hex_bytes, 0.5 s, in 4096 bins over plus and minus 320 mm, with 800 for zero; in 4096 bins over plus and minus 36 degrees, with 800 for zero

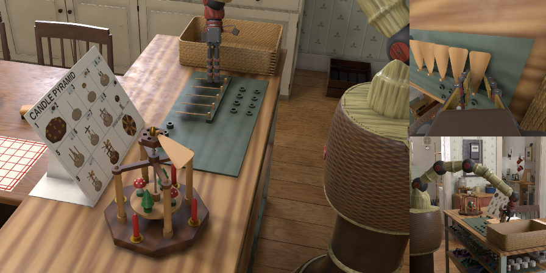R 50 866 1644, 1 91 -42, 9 42 91, 32. Base. Camera 907, 1 57 82, 100 -2 0

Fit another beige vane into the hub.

7F67F77F27E48647D2FE0800800800
